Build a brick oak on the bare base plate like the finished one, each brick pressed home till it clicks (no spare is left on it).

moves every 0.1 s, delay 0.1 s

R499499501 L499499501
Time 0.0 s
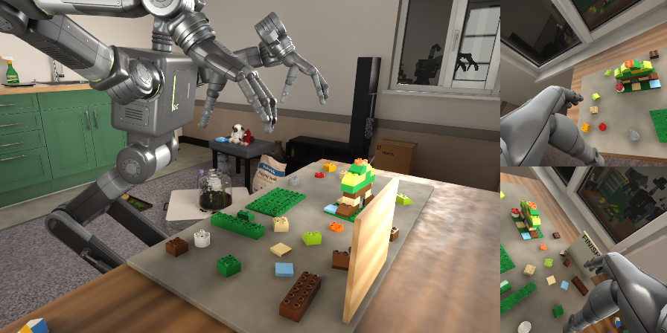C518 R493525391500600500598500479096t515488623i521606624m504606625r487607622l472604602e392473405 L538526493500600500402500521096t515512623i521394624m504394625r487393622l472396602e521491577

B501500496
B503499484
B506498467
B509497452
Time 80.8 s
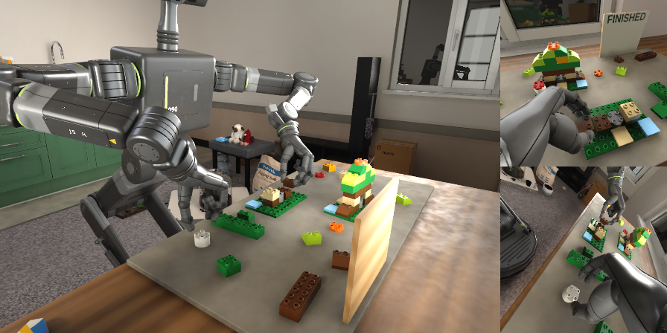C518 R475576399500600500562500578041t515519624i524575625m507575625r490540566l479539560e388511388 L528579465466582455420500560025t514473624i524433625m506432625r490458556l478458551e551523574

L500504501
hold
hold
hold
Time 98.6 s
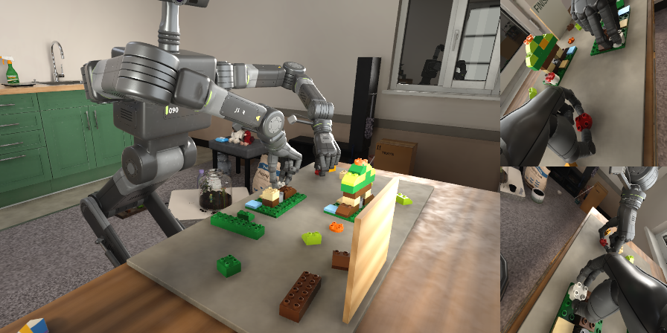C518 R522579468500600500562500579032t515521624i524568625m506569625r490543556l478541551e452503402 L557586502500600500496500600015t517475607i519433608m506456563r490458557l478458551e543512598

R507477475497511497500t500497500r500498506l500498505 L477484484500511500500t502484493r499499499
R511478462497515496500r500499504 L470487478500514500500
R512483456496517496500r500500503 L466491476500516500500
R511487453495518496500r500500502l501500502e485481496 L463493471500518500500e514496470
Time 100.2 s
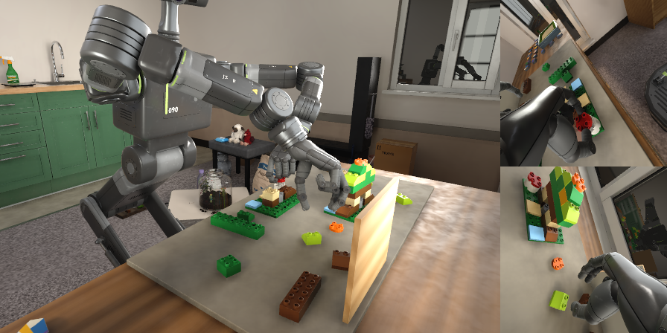C518 R537570401499594467600500496041t515518624i524574625m506575625r490540566l478539560e443493398 L521581468500600500560499580015t517475607i519433608m506455563r490458556l478458551e554512558

R515505453494517500500
R512509462495513501500
R509512472496510501500
R504510485497506500500
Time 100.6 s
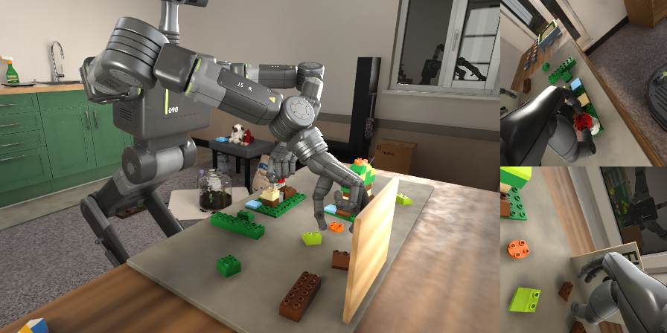C518 R542574384490592462597501476041t515518624i524574625m506575625r490540566l478539560e450498401 L521582468500600500560499580015t517475607i519433608m506455563r490458556l478458551e554512558

R501508494498503500500
R500504498499502500500e502510500
R500502500499501500500e502511499
R499501500e500509498
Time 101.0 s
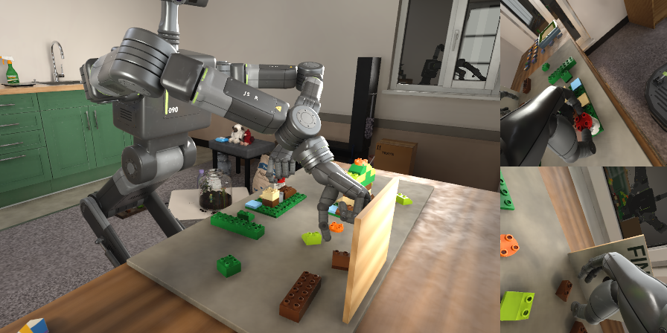C518 R543576382488591461596501473041t515518624i524574625m506575625r490540566l478539560e451501402 L521581468500600500560500580015t517475607i519433608m506455563r490458556l478458551e554512558

Re499504499
hold
hold
hold
hold
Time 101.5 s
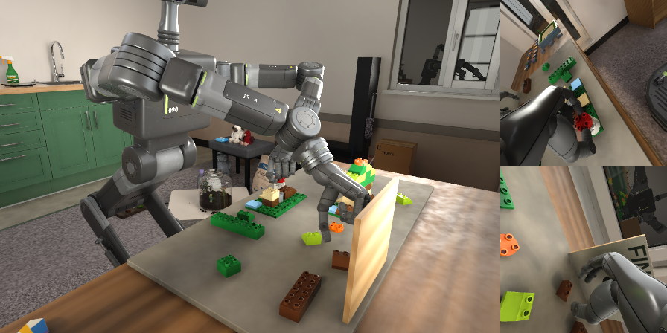C518 R543577382489591461596500473041t515518624i524574625m506575625r490540566l478539560e451502401 L521581468500600500560500580015t517475607i519433608m506455563r490458556l478458551e554512558

hold
L499500501
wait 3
R499503501 L499500501500499500500
R499509500 L500501501500497500500
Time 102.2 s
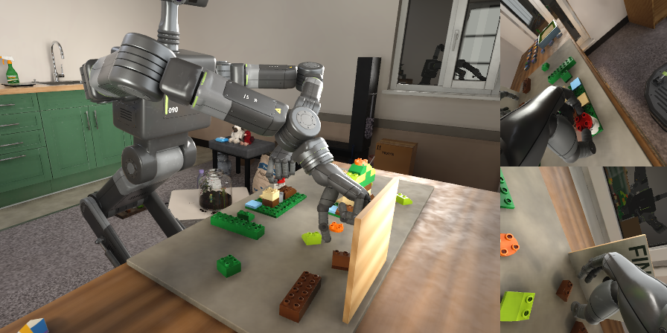C518 R543577382489591461596500473041t515518624i524574625m506575625r490540566l478539560e451502401 L521582468500600500560500580015t517475607i519433608m506455563r490458556l478458551e554512558

R499515500 L500501501
R499517500 L500501500
R499513501 L499502500
R499508501t500502500i499498500m500498500 L499504500
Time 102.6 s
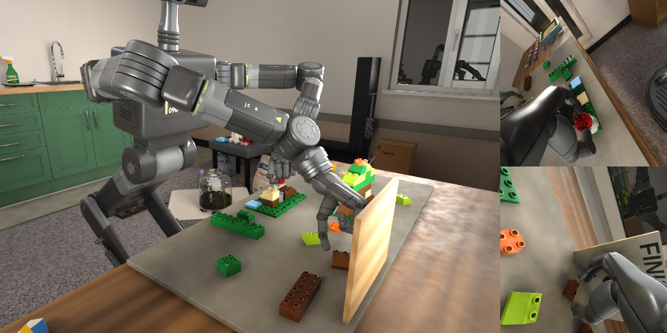C518 R542583382489591461596500473041t515518624i524574625m506575625r490540566l478539560e452506401 L522583468500600500558500581015t517475607i519433608m506455563r490458556l478458551e554513559

R499503500t500504500i500496500m500496500 L499505501
Rt500504501 L499506501
Rt500504500i500496500m500496500 L499508501
Rt500503500i500496500m501496500 L499511501
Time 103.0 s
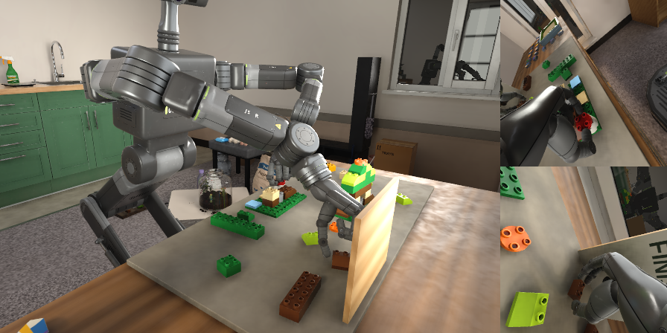C518 R542584382489591461596500473034t515522624i524571625m506571625r490540566l478539560e452507402 L522584468500600500558500581015t518475607i519433608m506455563r490458556l478458551e554514558

Rt500504500i500496500 L499511502
Ri500496500m500496500 L499512502
Rt500499500i500501500m500496500 L499512502
Rt500501500i499500500m500501501
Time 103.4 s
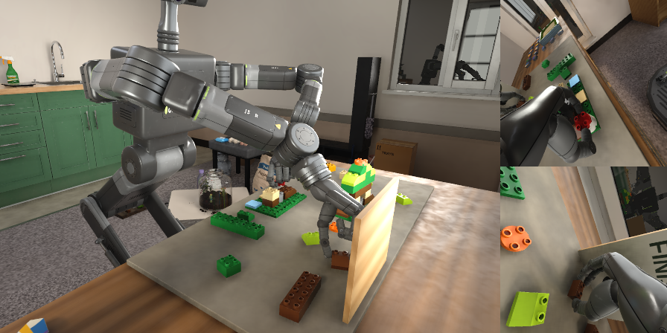C518 R542584382489591460596500473029t515524625i524568625m506567625r490540566l478539560e452507402 L522585468500600499558500581016t518474605i519432607m506455563r490458556l478458551e554514559

Rt501514497i499494499m500496499r500500499l501500499 Lt501485496
Rt503527492i498487497m499491496r500500497l501500497
R500499500m499490496
Ri498487496m500489496r500500497l501500497
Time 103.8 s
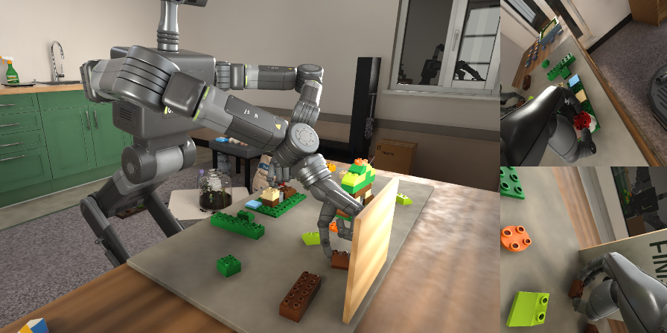C518 R542584382489591460596500473025t514527624i524567626m506566625r490540564l479539558e452507402 L522585468500600499558500582016t518474605i519432607m506455563r490458556l478458551e554514559

Rt503525492i498485496m500488496r500500497l501500497
R501500500t504527491i498484495m500488495
Rt504530489i498482494m499486494r500500497l500500498
Rt505533487i498482494m499486494r500500497l500500498
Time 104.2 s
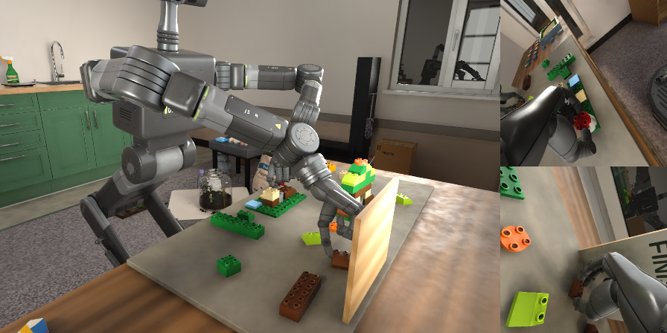C518 R542584382489591460596500473024t514527624i524567625m506566625r491540561l480539555e453507402 L522585468501600499558500581016t518474605i519432607m506455563r490458556l478458551e554514559

Rl500500498
R500500500r499501498l500501498
hold
L498507501t500493498i500509497
Rm500485494r500501499l500501499 L498501500t500499500i500501500
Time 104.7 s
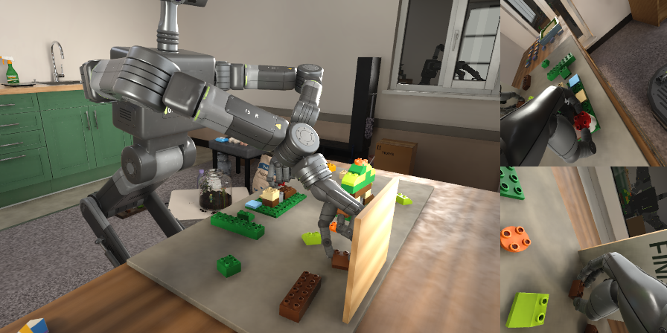C518 R542584382489591460596500473024t513527624i524566625m505566625r490541558l479540552e453508402 L522585468501600499558500582016t518474605i519432607m506455563r490458556l478458551e554514558

L498498500t500501500i500499500
L498497500t500502500i500498500
Rm500486494r500501499l500501499 L498495500t500503500i500498500
L499494500t500503500i500498500e500494500
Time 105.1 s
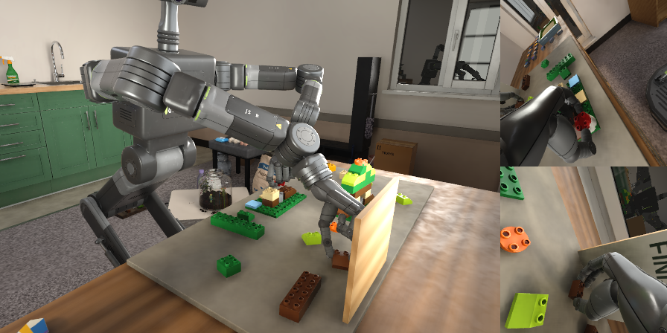C518 R543584382489591461596500473024t513527624i524566625m506566625r490541557l478541551e453507402 L521584468500600500558500581018t517476605i518430607m506455563r490458556l478458551e554514558

L500491500i500498500m500500501r500500501l500500501
L500488501i499498500m500501505r500500503l501502503
L500488502t500495501i499506500m500501511r501502510l501503509
L500492501t500489501i500511500
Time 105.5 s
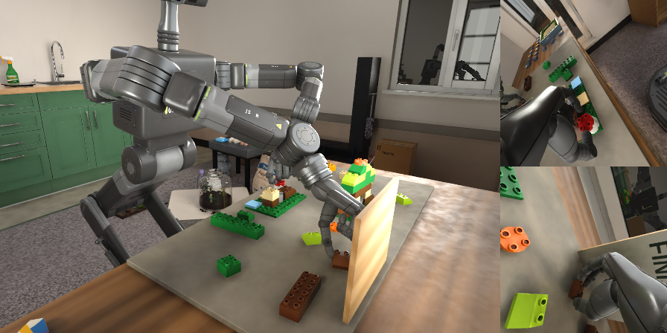C518 R543584382489591460596500473024t513527624i524566625m506566625r490542556l478542551e453507402 L522581468500600500558500581021t517478605i518428607m506456566r490458558l478459553e554511559

Lr500501506
L500500500t499500500i500501499l500500501
L500501500t500496498i501505497m500500498r500500498l500499498
Rt507533487r500501500 L499502501t500503500i500502500m500500501r500501500l500499500
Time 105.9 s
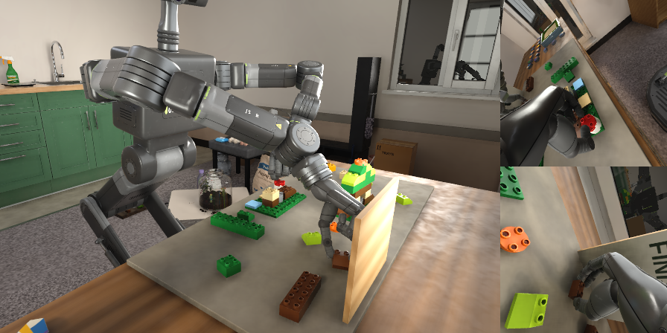C518 R543584382489591460596500473024t513527624i524566625m506566625r490542556l478542551e453507402 L522580468500600500558500581009t517470606i518437607m506456574r490460566l479461560e554511559

Lt501499501m500500501r500500501
L499502501t500499501i499499502r500500501l500500501
L500503500t501493498i501506498m500500498r500499499l500500499
L500505500t500499500i500500501m500499500r499500500l500501500
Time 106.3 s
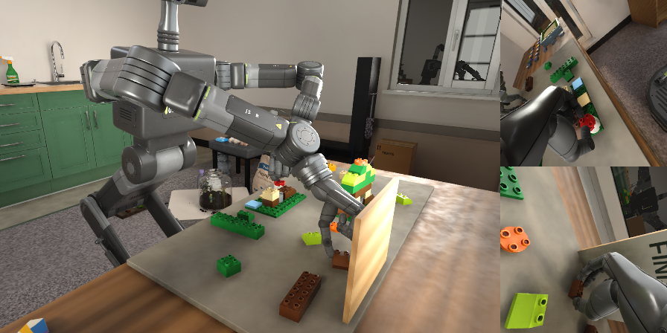C518 R543584382489591460596500473024t514527624i524566625m506566625r490543556l478542551e452507402 L522581468500600500558500581005t518468606i518439608m506457574r490460566l478460560e554512559

L499506500t500498499i500503499m500500499r500500499
L499507501t500501501i500497501m500500501r500500501
L500509502500500501500i499497502m500500501
L500511503i499495503
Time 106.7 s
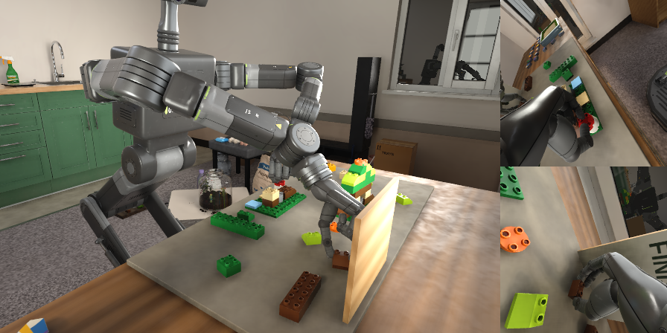C518 R543584382489591460596500473024t514527624i524566625m506566625r490543556l478542551e453507402 L522582468500600500558500581001t518465605i519443605m506457573r490460566l478461560e554513559

L500512503i499495504
Rt506532487i497481493 L500511502501500499500t499502503
Li498494506
Lt499503504
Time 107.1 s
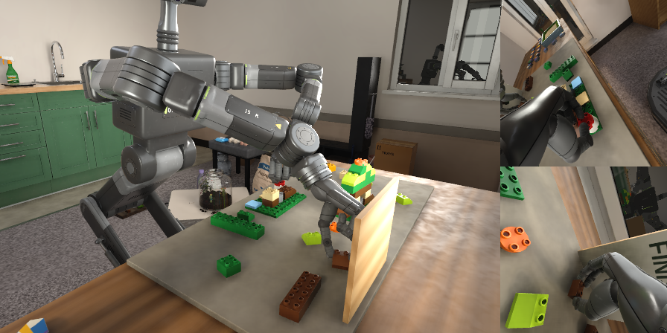C518 R543584382489591460596500473024t515527624i524567626m506566625r490543556l478542551e453507402 L522582468499600499558501582001t518465604i519442604m506456574r490460566l478461560e554514559

Li498493507
Lt499504505i498492507
L499506502i498492508
L499502502i497491508
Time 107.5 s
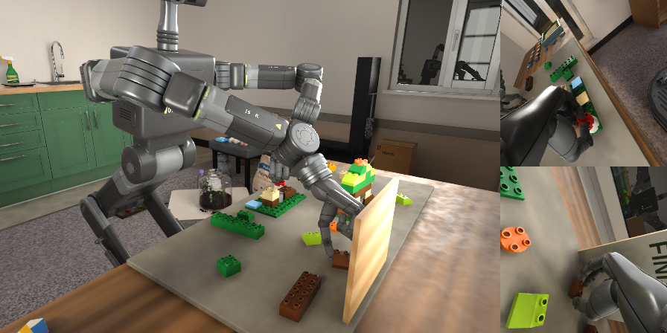C518 R543584382489591460596500473024t515527624i524567625m506566625r490543556l478542551e453507402 L522582468499600499558501582001t518465605i519442606m506456574r490460566l478461560e554514559

L499499501t498505504i497490507
R499499500 L499496500t499507504i497488506e500495498
R499494500 L499494500t499511502i497482504e500493499
R497487502t504532488 L499491500t500512498i497478500
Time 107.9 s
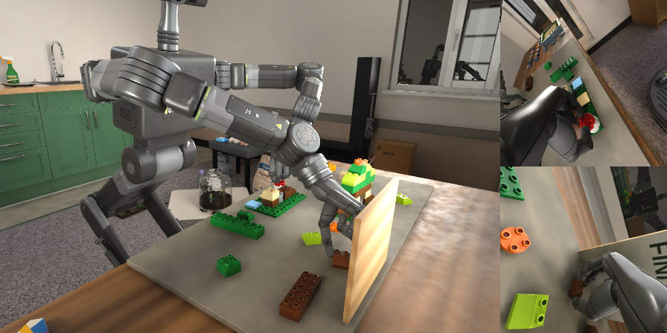C518 R543584382489591461596500473024t516527624i524567625m506565625r490543556l478542551e453507402 L522581468500600500558500581014t516472610i516430613m506456574r490460566l478461560e554512559

R491478511e493482497 L502487502t499509498i499490496
R483474522e488476495 L506486504t500506499i501500496
R476474532500504500500e488476496 L517486509t500502499i501505497
R472479538500507500500e491480498 L529486513i501504498
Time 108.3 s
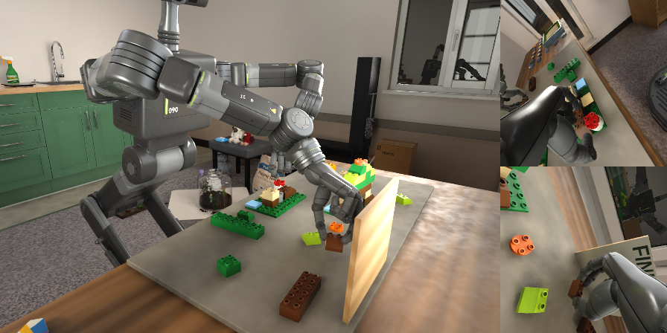C518 R537575390488591461596500472024t515527624i524567625m506566625r490543556l478542551e448499400 L525576470500600500558500581028t516482608i516422608m506456574r490460566l478461560e554510562

R470486542500511500500e496485501 L540487519500499500500i500502499
R468494543500513500500e502489504 L544490523t500500499
R469500543500514500500e508494507 L545488524
R469505544500514501500e512496509 L545487524
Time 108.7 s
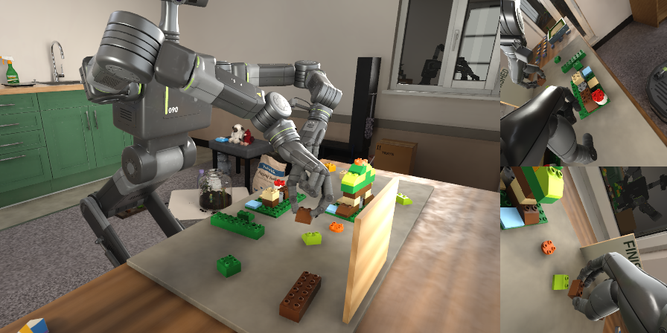C518 R525572407483591463590499457024t515527624i524567625m506566625r490543556l478542551e448493401 L542571478500600500557500582027t516482606i516424607m506456574r490460566l478461560e552510572

R471504546501514501500e516497512 L544486522
R473503547501512501500 L541490521500499500500
R476500547500509500500 L532496516
R479500545500506500500 L521504511
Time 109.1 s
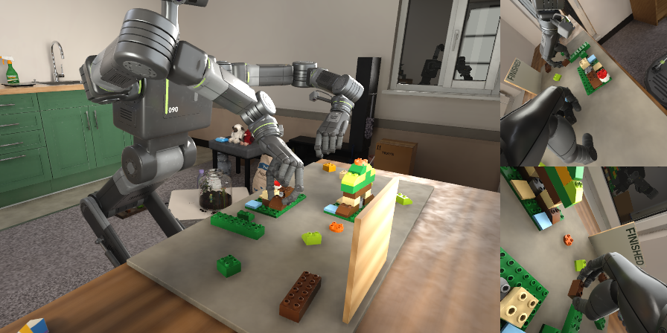C518 R514573426477591466582499443024t515527624i524567625m506566625r490543556l478542551e454493406 L559567486499600499557501582027t516482606i516424607m506456574r490460566l478461560e551511577

R483501537e518500516 L511506505
R488502526 L504505502
R492503514500501501500t503532488 L500503500
R496503508 L498502499
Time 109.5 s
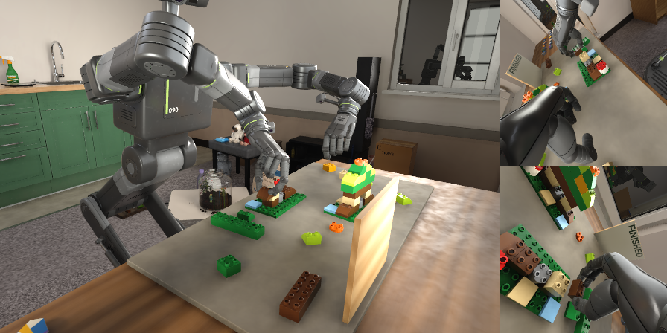C518 R509574438476591467580499440024t515527624i524567625m506566625r490543556l478542551e460493411 L563570488499600499557501582027t516482606i516424607m506456574r490460566l478461560e551512577

R498503503
R498502501
L499499500
hold
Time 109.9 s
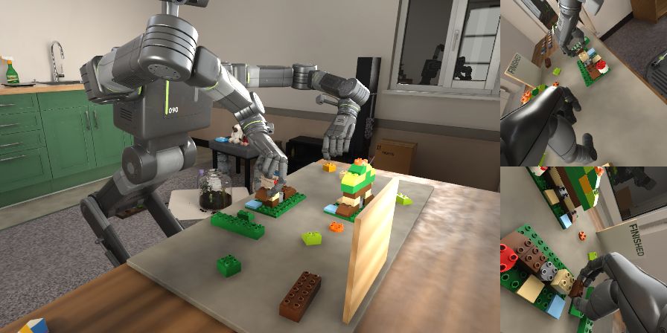C518 R509575438475591467580500440024t514527624i524567625m506566625r490543556l478542551e461494411 L562570488500600500557501582027t516482606i516424607m506456574r490460566l478461560e551512577

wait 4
R498499500
hold
hold
hold
Lt500501501i500499502m500500501
Lt501505508i500493510m499499511
Lt501514516i501482517m498487534
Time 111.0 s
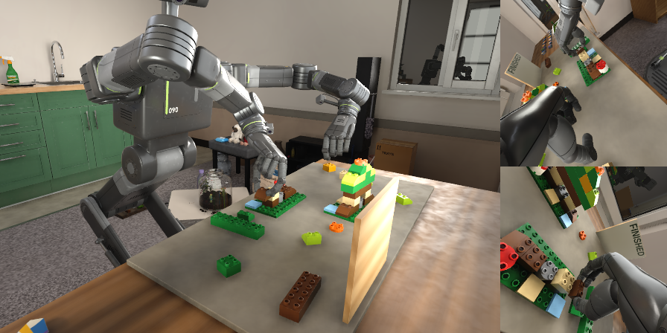C518 R509575438475591467580500440024t514527624i524567625m506566625r490543556l478542551e460494411 L562570488500600500557501582028t516482607i516423609m506456575r490460566l478461560e551512577

Lt500523516i505475514m499457547
Rt505531488m500485493 Lt497524508i507480506m501443538
Lt500517501m502452516
Lt499507499i504497499
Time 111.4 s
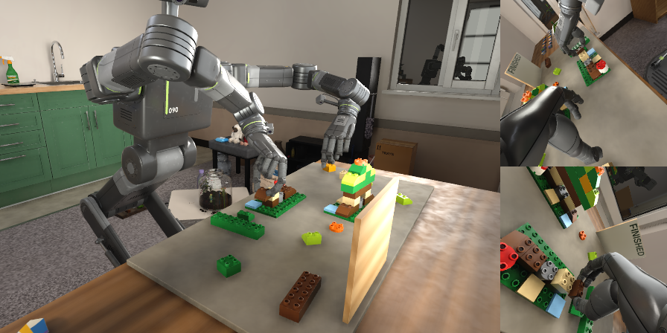C518 R509575438475591467580500440024t514527624i524566625m506566625r490543556l478542551e460494411 L562570488500600500557501582090t516508624i521396625m505410626r490460566l478461560e551512577

Lt500503499m500490499
Lm500496500
R499500500499502499500 Lt499495501i500505500m500507500
R500501501496505498500 Lt499489501i500509500m500512500
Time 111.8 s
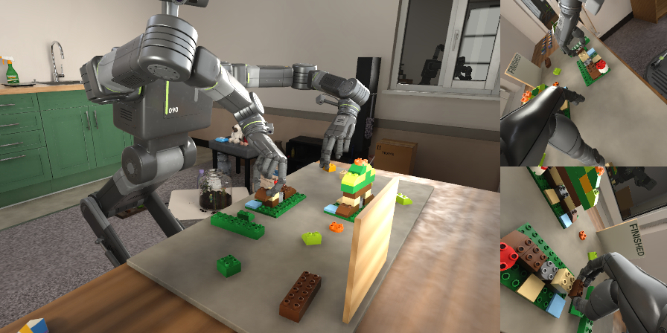C518 R509575438475591467580500440024t514527624i524566625m507566625r490543556l478542551e461494411 L562570488500600500557501582096t516512623i524398625m506394625r490460566l478461560e551512577

R500504502496506497500 Lt499485502i500509500m500512500
R500506502 Lt500486500m500512500
R499506501499501499500 Lt500488500i500507499m500512500
R499506500 Lt500489500i500509500m500512500
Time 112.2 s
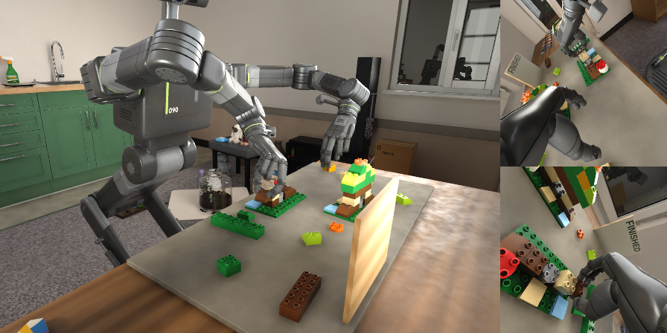C518 R509577439476591465576495435024t514527624i524566625m507566625r490543556l478542551e464496414 L562570488500600500557501582071t515496625i524408626m506410625r490460566l478461560e551512577

R499507501 Lt500488500i500510500m500512500
R500507501 Lt500490500i500511500m500505500
R500507500 Lt500498500i500509500m500505500
R499506500 Lt500498500i500505500m500503500
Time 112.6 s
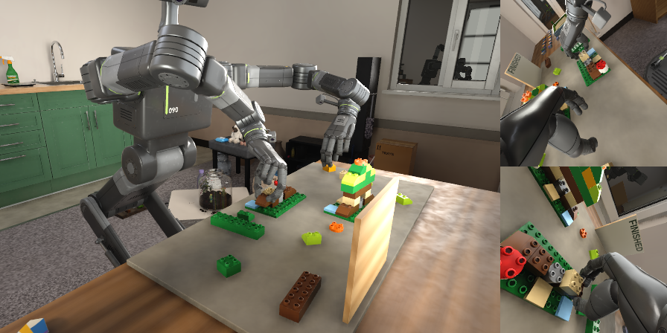C518 R509580439476590465576495435024t514527624i524566625m507566625r490543556l478542551e465498414 L562570488500600500557501582046t515483624i524421626m506422625r490460566l478461560e551512577

R499506500 L502499503t500498499i500501499
R499504500 L508500508t501490499i500504499m500506499r500500498l501499498
R499503500 L517502515500499500500t501500500i500501500m500501500r500501500l501500500e499500504
L527503523t500501500m500499500r500500501e498500507
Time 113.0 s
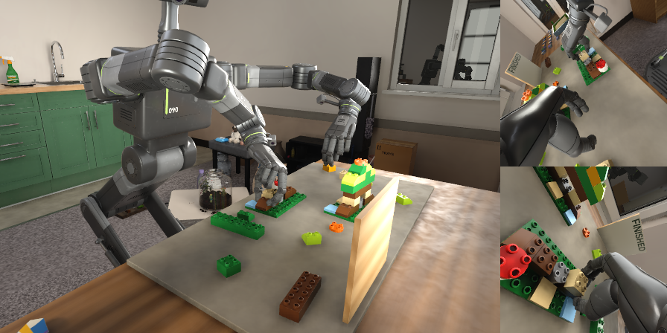C518 R509582439476590464576495435024t514527624i524566625m507566625r490543556l478542551e465500414 L565571490500600499557501582036t515478624i524426625m506427625r490460565l479461559e551513578

L532504525500499499500r500500501l500500501
Rt506531488i497480493 L529507522
L519509514501499500500
L509508508
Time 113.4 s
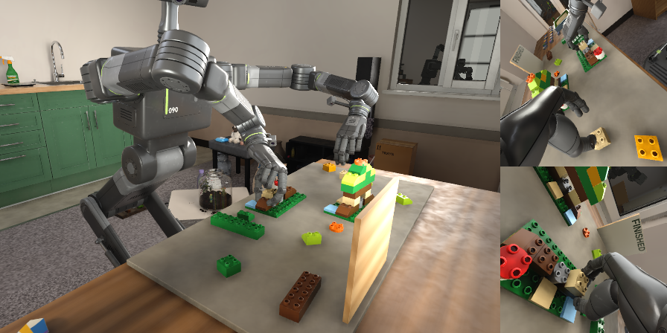C518 R510582439476590464576495435024t514527624i524566625m507566625r490543556l478542551e465500414 L577573499500600499556501583041t515481624i524426626m506425625r490460566l479461560e550514580

L502506502
L500503500
hold
hold
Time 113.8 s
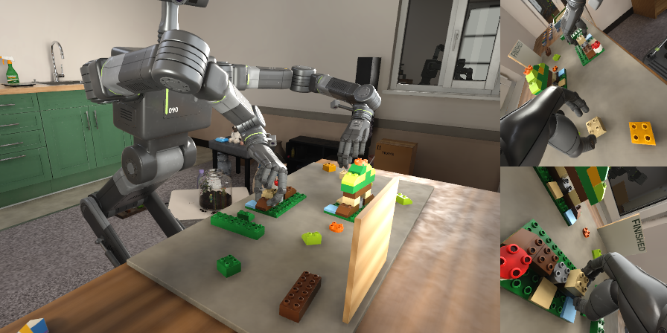C518 R510582439476590464576495435024t514527624i524566625m507566625r490543556l478542551e465500414 L578576500500600500555500583041t515481624i524426626m506425625r490460566l479461560e551515579

hold
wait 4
R498501500t504517496i498490497m500492497 L499503499
R498500500t499500500i500499500m500499500 L499508499
Rt500499500i500501500m500501500 L499514499
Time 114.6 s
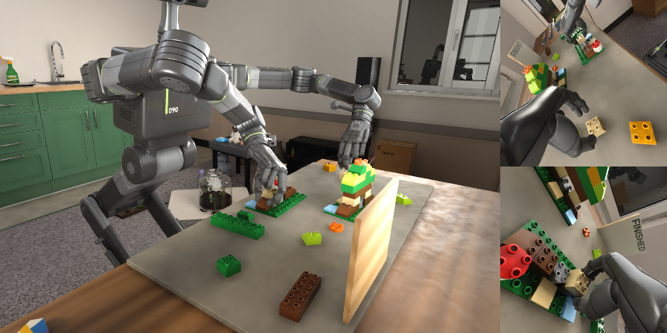C518 R510582439476590464576495435025t514526624i524567625m507566625r490543556l478542551e465500414 L578578500500600500555500584041t515481624i524426626m506425625r490460566l479461560e551516579

R498498500t500499500i500501500m500502500 L499516500
R498496500t500499500i500502500m500503500 L498513500
R498493499501500500500t500498500i500502500m500503500 L498508500t500498501i500504500m500503500
R496488497505500497500t501495500i500505500m500505500r500499502l500499503 L499503500t500496501i500506500m500505500
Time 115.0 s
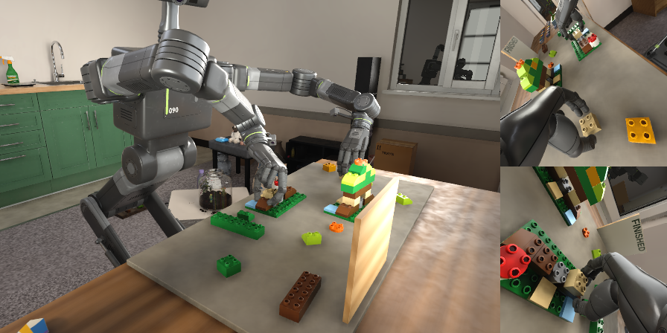C518 R509581439476590465576495435030t514524624i524569626m506569625r490543556l478542551e465499414 L578583500500600500555500583040t515481624i524426626m506426625r490460566l479461560e551518578

R494484496510500493500t501503500i500496500m500498500r500497510l501497509e478490480 Lt500495500i500506500m500505500
R492487497513500491500t501506500i500494499m500496500e473492476 Lt500495500i500506500m500505500
R491493498513499491500t501506500e473497477 L498499499t500495500i500506500m500505500
R491497500513499491500t500505500i500495500m500496500 Lt500501500i500501500m500505500
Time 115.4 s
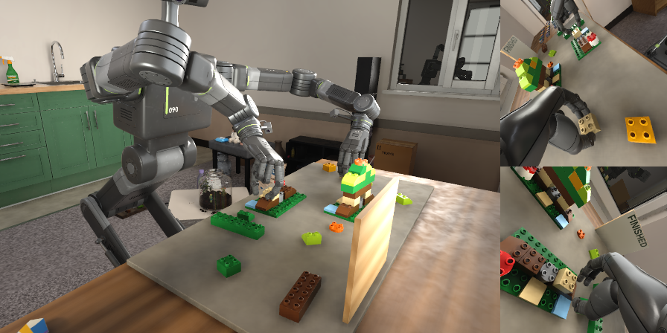C518 R507577439486597479576497435024t515527624i524565625m506567625r490540566l479539559e455496405 L578584500500600500555500584029t515477625i524433626m506432625r490460566l479461560e551518578

R491497501513500491500t500504500m500496500 Lt500498499i500502499m500501499
R492499501514500491500t500505499i499498500m500498500 Lt501484496i499508498m500505498r500500498l500500499
R494501500513500492500t502518494i498492497m499492497r500501498l500500498 Lt502471491i498514496m500510496r500500497l501500497
R497502500508500495500t500502500i499498500m500499500r499500500l500501500 Lt503465487i498517494m499515494r500500497
